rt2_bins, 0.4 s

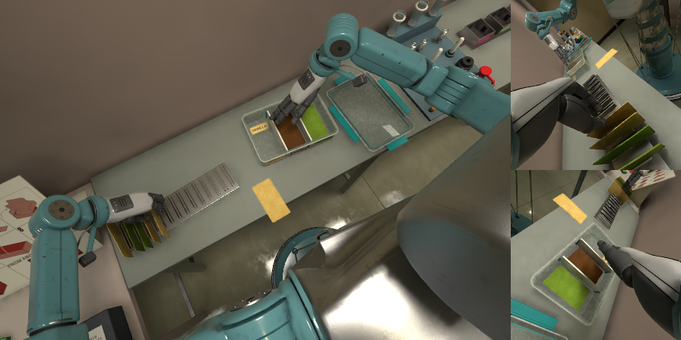R 481 -70 98, 5 -29 -96, 3 96 -29, 29, tips 56 104 74, 27 144 97, 4 152 105. L 376 421 85, 0 -1 -100, -14 99 -1, 13, tips 15 -33 125, 21 -61 125, 4 -61 125. Base. Camera 134 204 786, 32 -9 -94, -40 -91 -5

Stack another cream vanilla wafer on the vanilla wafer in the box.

0 143 163 118 171 114 130 178 128 128 128 128 128 128 128 128 128 128 128 128 128 128 128 219 128 128 128 128 128 128 128 128 128 128 128 128
